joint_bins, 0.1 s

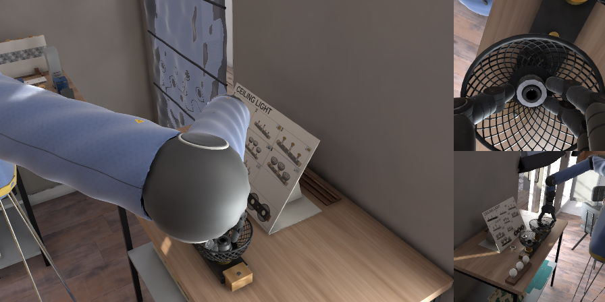R joints 93 65 -113 124 -72 -11 126, 560 -395 86, 0 1 -100, 93 36 0, 41, tips 0 -32 176, 15 32 178, -15 31 178. Torso joints 828. Base. Camera 179 -1085 877, 42 72 -55, 86 -51 -2

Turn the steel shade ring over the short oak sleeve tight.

130 127 124 129 129 127 93 70 128 128 128 128 128 128 128 128 128 128 128 128 128
